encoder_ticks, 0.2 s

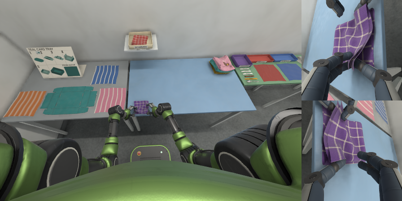R joints -18 -5 90 22 -76 -6, 496 1 799, 62 51 -59, 70 -1 72, 24, tips 0 -21 146, 12 20 147, -12 20 147. L joints 3 -8 90 24 -83 -28, 490 121 785, 61 -53 -60, -70 1 -72, 0, tips 0 6 143, 12 -6 145, -12 -7 145. Torso joints 685. Base. Camera 97 -3 1673, 48 -2 -88, -4 -100 0
1841,1990,3072,2302,1179,1978,24,0,-21,146,12,20,147,-12,20,147,2082,1961,3074,2316,1100,1727,0,0,6,143,12,-6,145,-12,-7,145,685,0,0,2048

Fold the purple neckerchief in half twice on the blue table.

1859,1984,3080,2303,1170,1963,24,0,-22,146,12,20,147,-12,20,147,2082,1962,3074,2316,1100,1727,0,0,-1,140,12,0,142,-12,-1,143,685,0,0,2048
